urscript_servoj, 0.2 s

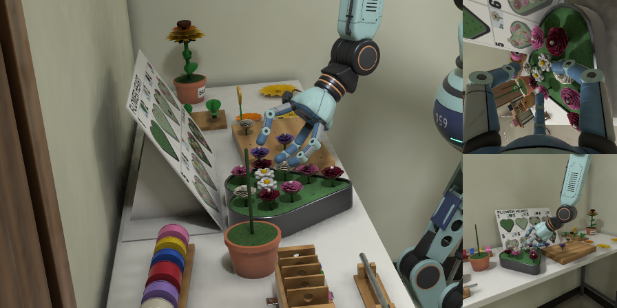R joints -13 34 127 0 -40 -153, 540 134 891, 76 19 -62, -65 34 -68, 65, tips 0 -44 147, 33 10 144, -38 22 146. Torso joints 278. Base. Camera 1031 1393 1442, -28 -89 -37, -94 33 -8
servoj([-0.2235, 0.5945, 2.2102, -0.0013, -0.6927, -2.6714])
rq_move(138)
set_thumb([0.000, -0.044, 0.147])
set_index([0.033, 0.010, 0.144])
set_middle([-0.038, 0.022, 0.146])
set_torso([0.278])
set_base([0.000, 0.000, 0.0000])

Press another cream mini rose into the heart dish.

servoj([-0.2175, 0.6226, 2.2070, -0.0139, -0.7132, -2.6598])
rq_move(125)
set_index([0.039, 0.024, 0.147])
set_base([0.000, 0.000, 0.0001])
